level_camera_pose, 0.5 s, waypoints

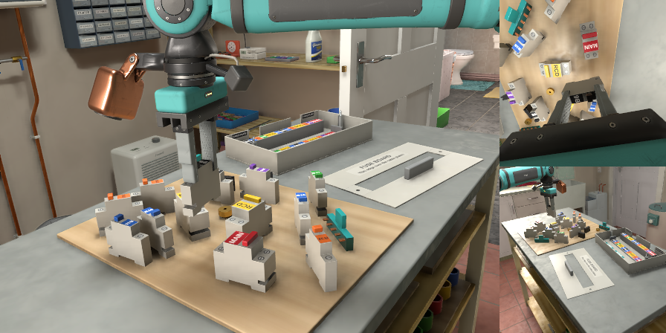R -83 224 600, 0 100 -1, -44 -1 -90, 42. Base. Camera 377, -2 35 94, 100 6 0
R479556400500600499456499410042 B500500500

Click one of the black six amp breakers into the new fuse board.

R490553449500600500506500400032
